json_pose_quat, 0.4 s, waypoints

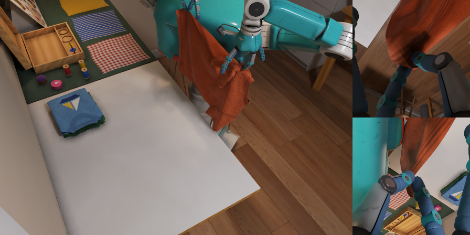R 188 3 412, 1 -1 -100, 83 -56 2, 0, tips 0 -4 124, 75 0 122, 0 8 128, -83 0 119. L 308 281 349, 1 0 -100, -56 -83 0, 2, tips 0 8 123, 75 0 122, 0 -7 123, -76 0 122. Base. Camera 1077 497 982, -55 -34 -76, -53 85 0
{"right": {"position": [0.188, 0.003, 0.412], "rotation": [0.008, 0.882, 0.472, 0.003], "gripper": 0.000, "thumb": [0.000, -0.004, 0.124], "index": [0.075, 0.000, 0.122], "middle": [0.000, 0.008, 0.128], "ring": [-0.083, 0.000, 0.119]}, "left": {"position": [0.308, 0.281, 0.349], "rotation": [0.002, -0.956, 0.293, -0.003], "gripper": 0.002, "thumb": [0.000, 0.008, 0.123], "index": [0.075, 0.000, 0.122], "middle": [0.000, -0.007, 0.123], "ring": [-0.076, 0.000, 0.122]}, "base": [0.000, 0.000, 0.000]}

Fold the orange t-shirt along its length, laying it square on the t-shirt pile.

{"right": {"position": [0.187, 0.004, 0.347], "rotation": [0.006, 0.882, 0.471, 0.002], "thumb": [0.000, 0.007, 0.119], "index": [0.076, 0.000, 0.122], "middle": [0.000, -0.012, 0.117], "ring": [-0.085, 0.000, 0.118]}, "left": {"position": [0.308, 0.281, 0.303], "rotation": [0.002, -0.956, 0.293, 0.000], "gripper": 0.000, "thumb": [0.000, 0.001, 0.119], "index": [0.076, 0.000, 0.122], "middle": [0.000, 0.003, 0.116], "ring": [-0.075, 0.000, 0.122]}}
